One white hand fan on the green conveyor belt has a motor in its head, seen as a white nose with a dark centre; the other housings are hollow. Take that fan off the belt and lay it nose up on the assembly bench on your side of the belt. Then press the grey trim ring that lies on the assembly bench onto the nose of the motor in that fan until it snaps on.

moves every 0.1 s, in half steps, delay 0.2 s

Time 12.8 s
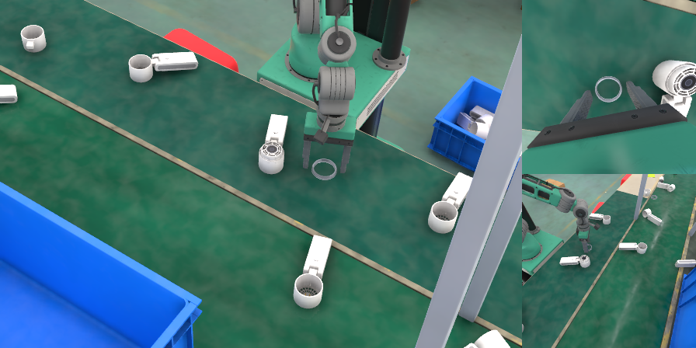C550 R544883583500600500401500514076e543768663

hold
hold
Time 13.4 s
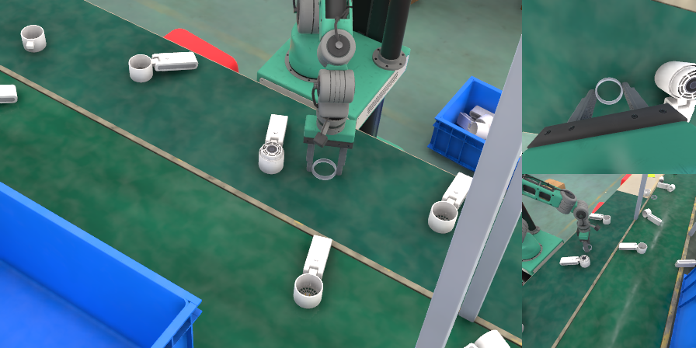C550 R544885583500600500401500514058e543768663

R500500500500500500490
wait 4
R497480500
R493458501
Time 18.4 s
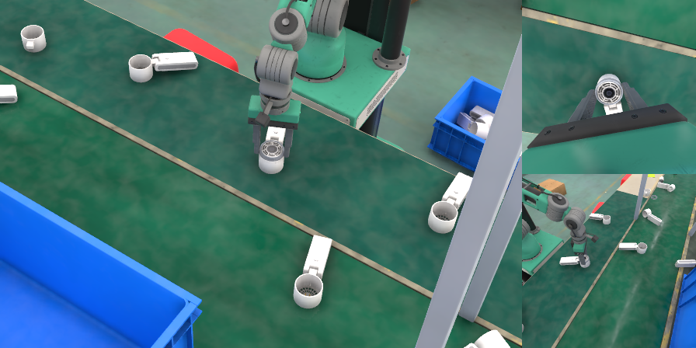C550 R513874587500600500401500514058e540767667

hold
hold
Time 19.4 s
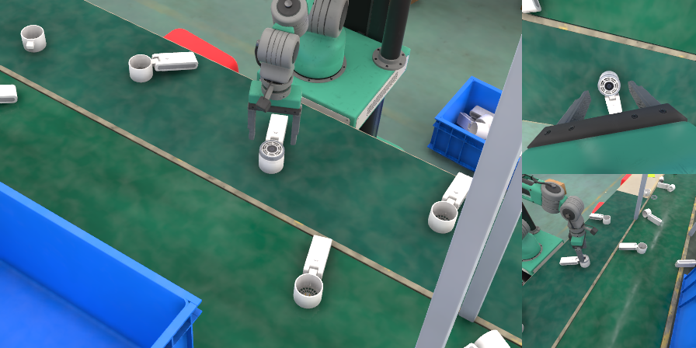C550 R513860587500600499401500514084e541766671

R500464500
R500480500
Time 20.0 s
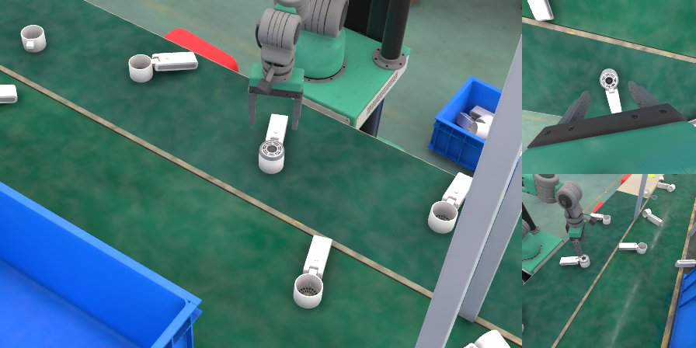C550 R513850587500600500401500514084e542765673

hold
hold
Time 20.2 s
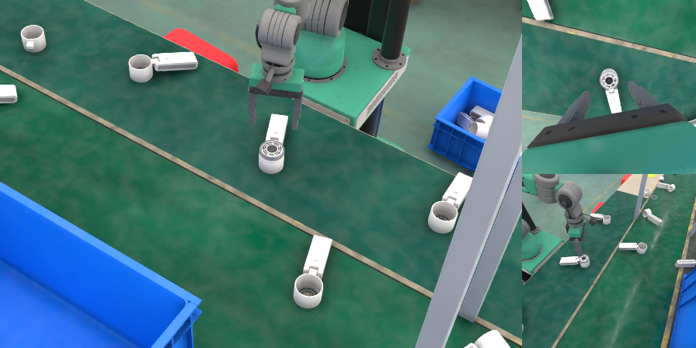C550 R513850587500600500401500514084e542765673

hold
hold
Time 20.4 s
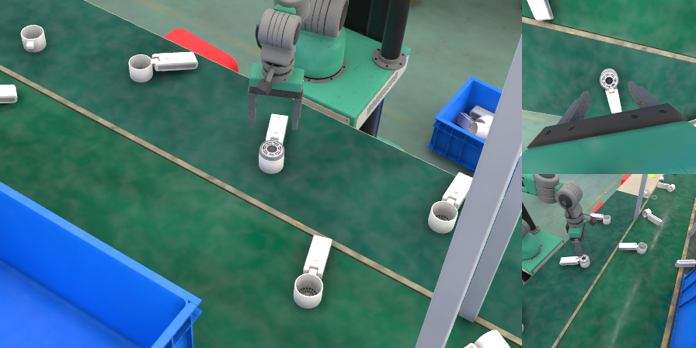C550 R513850587500600500401500514084e542765673

hold
hold
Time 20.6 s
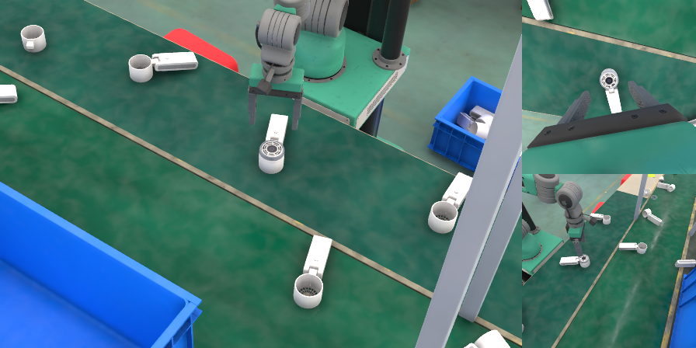C550 R513850587500600500401500514084e542765673

done
